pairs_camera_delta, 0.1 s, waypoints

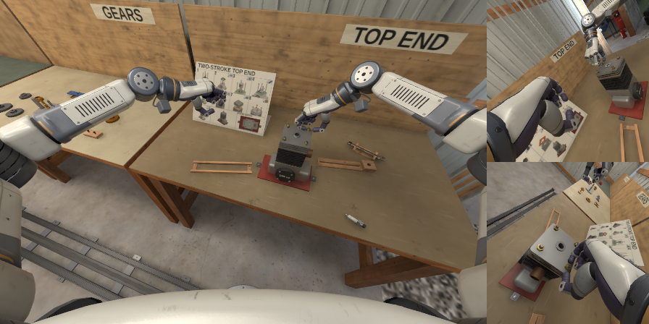R 234 -111 634, 1 64 77, -96 -20 18, 11, tips 17 28 106, 18 65 107, 7 43 74, -10 40 66, -21 39 60. L -85 -178 589, 45 38 81, -77 62 14, 10, tips 18 -29 106, 18 -65 108, 6 -44 74, -10 -40 66, -21 -39 59. Base. Head 0 50. Camera 632, 0 -64 -77

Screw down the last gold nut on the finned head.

R: position x=-2 y=-1 z=+0 rotation rx=+0.1 ry=-10.4 rz=-12.6 grip=-3 thumb thumb_x=+0 thumb_y=+3 thumb_z=+0 index index_x=+0 index_y=-3 index_z=+0 middle middle_x=+0 middle_y=+0 middle_z=-1 ring ring_x=+0 ring_y=+0 ring_z=-1 little little_x=+0 little_y=+0 little_z=+0 | L: position x=+0 y=+0 z=+0 rotation rx=+0.0 ry=+0.1 rz=+0.0 grip=+1 thumb thumb_x=+0 thumb_y=+0 thumb_z=+0 middle middle_x=-1 middle_y=+0 middle_z=+0 ring ring_x=+0 ring_y=+0 ring_z=+0 little little_x=+0 little_y=-1 little_z=-1 | base forward=+0 left=+0 turn_left=+0.0 | head pan=-1.0 tilt=-0.1
